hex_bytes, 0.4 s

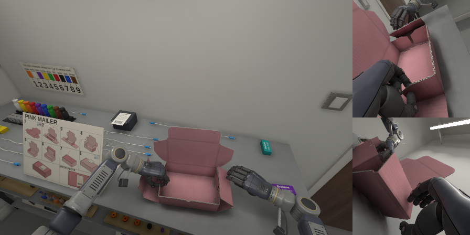R 240 617 363, -47 59 65, -71 -69 12, 41, tips 15 19 124, 21 74 125, 4 76 125, -12 78 122, -28 80 109. L -64 650 355, 23 96 -13, -96 21 -16, 0, tips 17 -38 105, 19 -51 109, 6 -45 63, -10 -43 56, -22 -42 50. Base. Head 7 38. Camera 1535, 0 61 79, 100 0 0

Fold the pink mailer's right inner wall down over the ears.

8FA9F89637777F885C86280080080080981180A800800800800800800800800800800800800800800800FFF800800800800800800800800800800800800800800800800800800800800
